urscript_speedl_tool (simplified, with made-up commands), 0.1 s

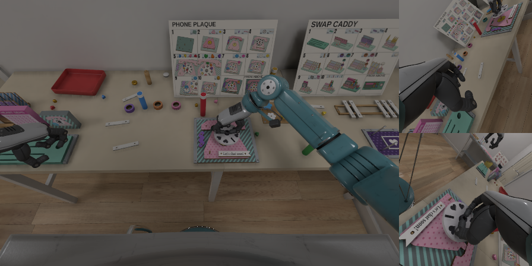R 96 541 351, -1 100 1, -100 -1 -6, 5, tips 21 32 107, 19 60 108, 6 45 63. L -390 436 217, 0 100 0, -50 0 -87, 17, tips 17 -24 106, 17 -70 108, 6 -44 74. Base. Head 0 57. Camera 1388, 0 84 54, 100 0 0

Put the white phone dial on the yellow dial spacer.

right: speedl(in_tool([-0.002, 0.002, 0.014, 0.00, 0.00, 0.00]), a=5)
right: rq_move(255)
right: set_thumb([0.000, 0.000, 0.000])
right: set_index([0.000, 0.000, 0.000])
right: set_middle([0.000, 0.000, 0.000])
left: speedl(in_tool([0.000, 0.000, 0.000, 0.00, 0.00, 0.00]), a=5)
left: rq_move(209)
left: set_thumb([0.000, 0.000, 0.000])
left: set_index([0.000, 0.000, 0.000])
left: set_middle([0.000, 0.000, 0.000])
set_base([0.000, 0.000, 0.00])
set_head([0.00, 0.00])
